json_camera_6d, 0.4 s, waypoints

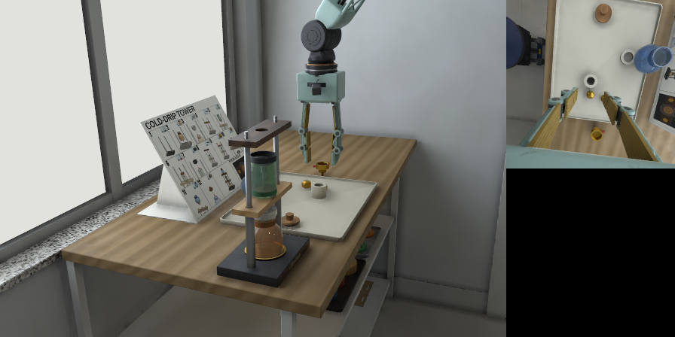R 197 -39 1478, 4 96 29, -91 -9 41, 68. Camera 546, -3 -95 -31
{"arm": {"position": [0.197, -0.039, 1.478], "rotation": [-0.419, 0.278, -0.864, -0.907, -0.091, 0.410], "gripper": 0.068}}

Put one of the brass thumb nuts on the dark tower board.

{"arm": {"position": [0.207, -0.003, 1.512], "rotation": [-0.419, 0.290, -0.861, -0.908, -0.102, 0.407], "gripper": 0.068}}
